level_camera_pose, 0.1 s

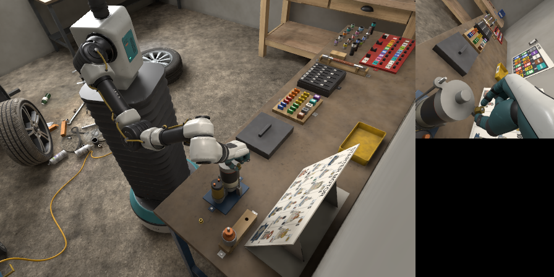R 33 768 579, 23 97 -4, 65 -13 75, 8, tips 16 31 124, 15 63 126, 7 45 63, -10 43 56, -22 42 51. Base. Camera 970, -7 73 68, 100 10 0
R508692395523597496565487575008t500500500i500500500m500500500r500500500l500500500 B500500500

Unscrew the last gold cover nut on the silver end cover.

R508692395515599497592487538008t500499500i500499500m500498504r500498503l500498504
